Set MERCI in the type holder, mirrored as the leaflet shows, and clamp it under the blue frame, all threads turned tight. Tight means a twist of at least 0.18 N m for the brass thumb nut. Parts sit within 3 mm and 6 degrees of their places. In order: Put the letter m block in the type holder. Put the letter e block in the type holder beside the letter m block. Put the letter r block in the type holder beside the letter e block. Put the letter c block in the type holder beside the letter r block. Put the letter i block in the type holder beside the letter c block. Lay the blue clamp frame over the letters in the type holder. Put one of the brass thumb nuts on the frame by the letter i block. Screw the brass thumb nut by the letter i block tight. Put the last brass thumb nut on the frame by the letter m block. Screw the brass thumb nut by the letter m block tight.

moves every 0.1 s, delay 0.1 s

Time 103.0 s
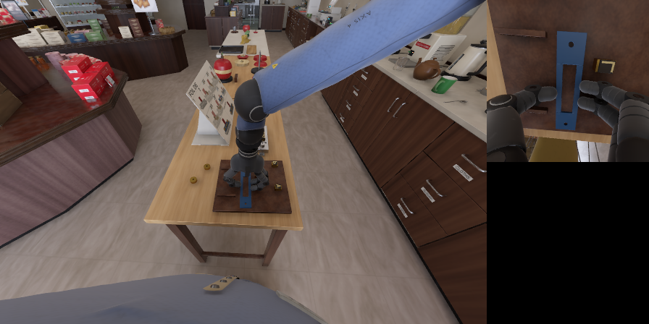C548 R503634339496600500600504498036t500470659i515528660m485528661e596488334

Rt500495500
hold
hold
hold
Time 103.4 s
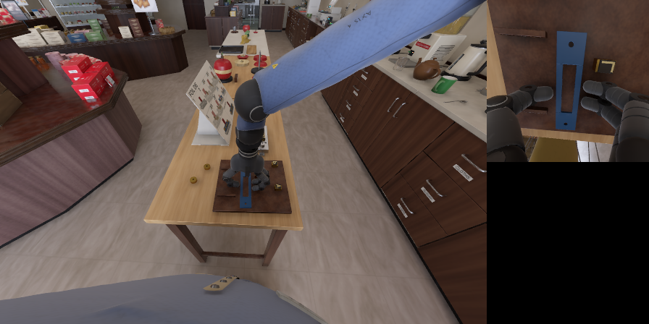C548 R503634339496600500600504498048t500464659i515534661m485534661e596488334

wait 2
R499497500
R499492500
R499485501
R501472506500500499500
R505464516500500498500
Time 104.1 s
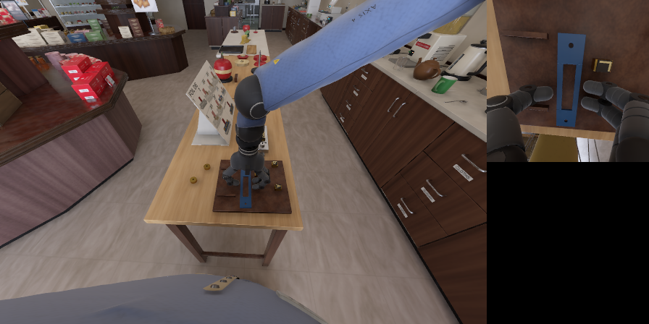C548 R503631340496600500600504498048t500464659i515534661m485534661e597486332

R510468532500501497500e504480486
R514480547499501496500e497487493
R517491558499501494500e490496501
R520497563500501493500e484501506
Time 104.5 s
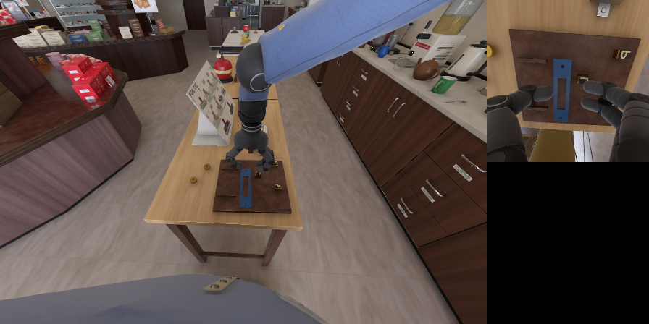C548 R506619350499600500600501497048t500464659i515534661m485534661e598478327

R520499564501501494500e480502508
R520499564501501494500
R520500562501501493500
R519502559501500493500
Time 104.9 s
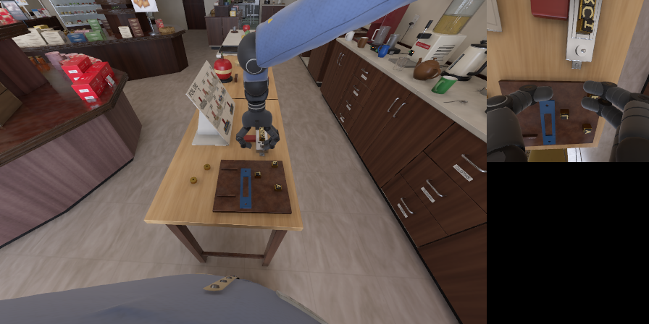C548 R517617381509600498600491496048t500464659i515534661m485534661e590478330

R515506549501500495500
R511509534502501496500
R506508518502500497500
R501505506
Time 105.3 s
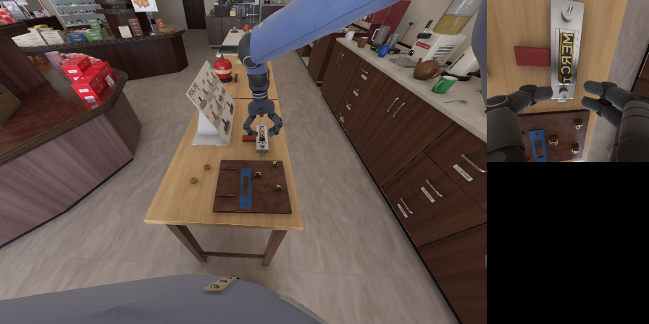C548 R525620403516599498599484495048t500464659i515534661m485534661e580483335

hold
hold
hold
R499500499
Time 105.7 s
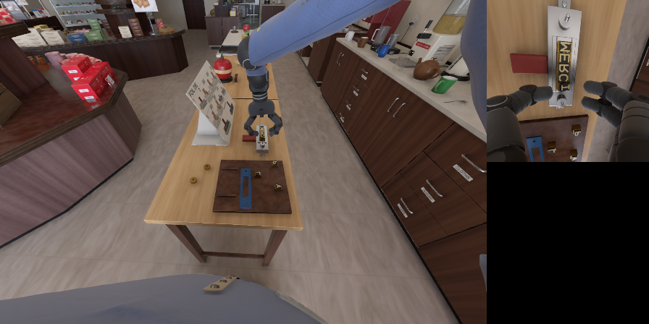C548 R525621405517599499598483495048t500464659i515534661m485534661e579484336

R499502498501501500500
R498504498
R499505499
R499505500
